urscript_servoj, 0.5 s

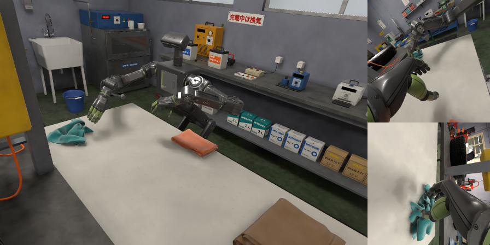R joints 73 19 -62 84 44 -71 -10, 634 -46 896, 43 -29 -86, 55 83 -1, 43, tips 15 18 124, 21 76 125, 4 76 125, -13 77 121, -27 79 109. L joints 49 82 -33 120 124 -63 -26, 367 234 966, -2 -30 -95, -49 84 -25, 67, tips 15 -6 125, 21 -88 126, 4 -88 125, -13 -89 121, -27 -89 109. Torso joints 305. Base. Camera 1164 1114 1549, -66 -58 -47, -69 72 8
servoj([1.2720, 0.3387, -1.0826, 1.4619, 0.7684, -1.2318, -0.1757]) # right
rq_move(142) # right
set_thumb([0.015, 0.018, 0.124]) # right
set_index([0.021, 0.076, 0.125]) # right
set_middle([0.004, 0.076, 0.125]) # right
set_ring([-0.013, 0.077, 0.121]) # right
set_little([-0.027, 0.079, 0.109]) # right
servoj([0.8480, 1.4391, -0.5744, 2.0947, 2.1568, -1.0908, -0.4461]) # left
rq_move(76) # left
set_thumb([0.015, -0.006, 0.125]) # left
set_index([0.021, -0.088, 0.126]) # left
set_middle([0.004, -0.088, 0.125]) # left
set_ring([-0.013, -0.089, 0.121]) # left
set_little([-0.027, -0.089, 0.109]) # left
set_torso([0.305])
set_base([0.000, 0.000, 0.0000])

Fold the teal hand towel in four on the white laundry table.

servoj([1.2530, 0.3109, -1.1030, 1.4218, 0.7380, -1.1743, -0.2043]) # right
rq_move(141) # right
set_little([-0.027, 0.080, 0.109]) # right
servoj([0.8483, 1.4389, -0.5745, 2.0957, 2.1564, -1.0904, -0.4450]) # left
rq_move(77) # left
set_thumb([0.015, -0.005, 0.125]) # left
set_middle([0.004, -0.087, 0.125]) # left
set_ring([-0.013, -0.088, 0.121]) # left
set_little([-0.027, -0.091, 0.109]) # left
set_base([0.000, 0.000, -0.0002])
